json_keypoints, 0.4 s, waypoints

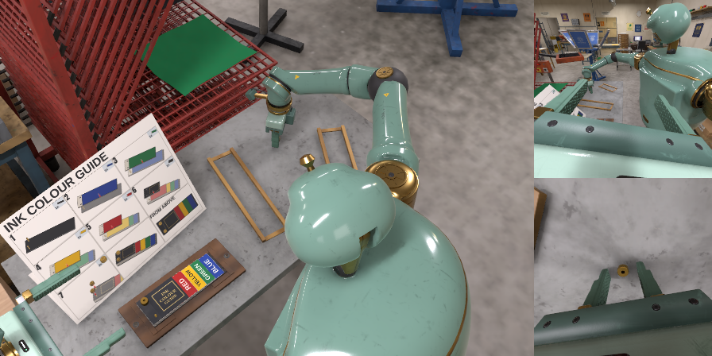R 447 -528 16, 1 1 -100, 23 -97 0, 44. L 387 228 439, -35 -93 -7, -90 36 -23, 110. Base. Camera 8 410 1201, 27 -53 -80, -89 -45 0
{"right": {"points": [446.1, -528.6, 136.2, 439.7, -497.0, 16.3, 454.7, -558.9, 16.1]}, "left": {"points": [429.4, 340.3, 447.1, 328.4, 251.6, 423.7, 446.0, 205.0, 453.8]}, "base": [0.0, 0.0, 0.000]}

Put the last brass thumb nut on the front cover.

{"right": {"points": [446.1, -529.1, 133.8, 444.3, -516.9, 13.9, 449.9, -540.0, 13.8]}, "left": {"points": [429.5, 340.4, 447.1, 328.5, 251.6, 423.6, 446.1, 205.1, 453.8]}, "base": [0.0, -0.1, 0.000]}
